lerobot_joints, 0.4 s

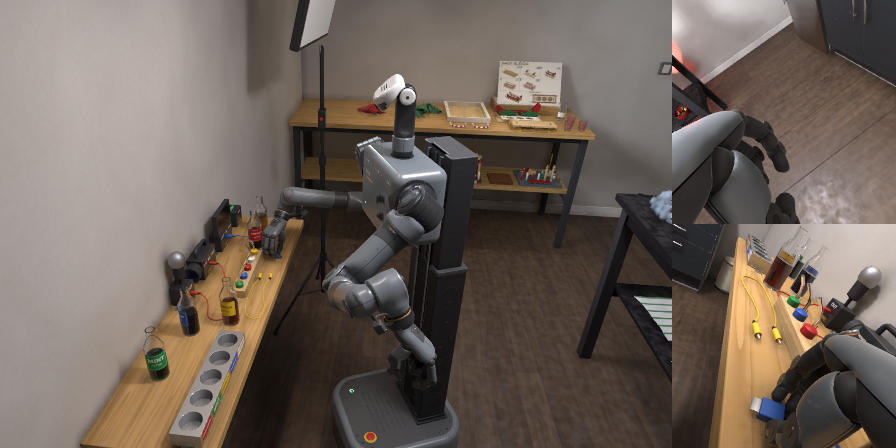R joints -20 25 20 110 73 -74 -57, 392 -380 19, 7 19 -98, 75 64 18, 17, tips 17 31 123, 25 64 124, 6 63 125, -13 40 67. L joints 47 0 74 114 -70 -104 61, 259 581 250, 26 3 -96, 85 -49 22, 10, tips 17 -28 108, 26 -65 109, 6 -44 75, -13 -41 67. Torso joints 718. Base. Camera 631 1294 1084, -24 -84 -49, -96 28 1
{"right_j1.pos": -20.5, "right_j2.pos": 25.1, "right_j3.pos": 19.9, "right_j4.pos": 109.8, "right_j5.pos": 72.8, "right_j6.pos": -74.0, "right_j7.pos": -56.6, "right_grip.pos": 17, "right_thumb_x.pos": 16.8, "right_thumb_y.pos": 30.6, "right_thumb_z.pos": 123.1, "right_index_x.pos": 25.1, "right_index_y.pos": 64.0, "right_index_z.pos": 124.4, "right_middle_x.pos": 5.6, "right_middle_y.pos": 63.5, "right_middle_z.pos": 124.7, "right_ring_x.pos": -13.1, "right_ring_y.pos": 40.2, "right_ring_z.pos": 66.7, "left_j1.pos": 46.9, "left_j2.pos": 0.3, "left_j3.pos": 74.1, "left_j4.pos": 114.1, "left_j5.pos": -70.0, "left_j6.pos": -104.3, "left_j7.pos": 61.1, "left_grip.pos": 10, "left_thumb_x.pos": 17.0, "left_thumb_y.pos": -28.2, "left_thumb_z.pos": 107.8, "left_index_x.pos": 25.6, "left_index_y.pos": -64.6, "left_index_z.pos": 108.9, "left_middle_x.pos": 5.6, "left_middle_y.pos": -44.0, "left_middle_z.pos": 74.6, "left_ring_x.pos": -13.1, "left_ring_y.pos": -40.5, "left_ring_z.pos": 66.6, "t1.pos": 717.6, "forward.pos": 0.0, "left.pos": 0.0, "turn_left.pos": 0.0}

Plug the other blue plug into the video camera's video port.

{"right_j1.pos": -20.0, "right_j2.pos": 27.0, "right_j3.pos": 16.8, "right_j4.pos": 111.2, "right_j5.pos": 66.5, "right_j6.pos": -74.4, "right_j7.pos": -51.6, "right_grip.pos": 17, "right_thumb_x.pos": 16.8, "right_thumb_y.pos": 28.1, "right_thumb_z.pos": 123.4, "right_index_x.pos": 25.1, "right_index_y.pos": 65.0, "right_index_z.pos": 124.4, "right_middle_x.pos": 5.6, "right_middle_y.pos": 57.1, "right_middle_z.pos": 124.8, "right_ring_x.pos": -13.1, "right_ring_y.pos": 40.3, "right_ring_z.pos": 66.4, "left_j1.pos": 46.9, "left_j2.pos": 0.2, "left_j3.pos": 74.0, "left_j4.pos": 114.1, "left_j5.pos": -70.1, "left_j6.pos": -104.3, "left_j7.pos": 61.1, "left_grip.pos": 10, "left_thumb_x.pos": 16.9, "left_thumb_y.pos": -28.1, "left_thumb_z.pos": 107.8, "left_index_x.pos": 25.5, "left_index_y.pos": -65.0, "left_index_z.pos": 108.5, "left_middle_x.pos": 5.6, "left_middle_y.pos": -44.0, "left_middle_z.pos": 74.2, "left_ring_x.pos": -13.3, "left_ring_y.pos": -40.9, "left_ring_z.pos": 66.5, "t1.pos": 717.5, "forward.pos": 0.0, "left.pos": 0.0, "turn_left.pos": 0.0}
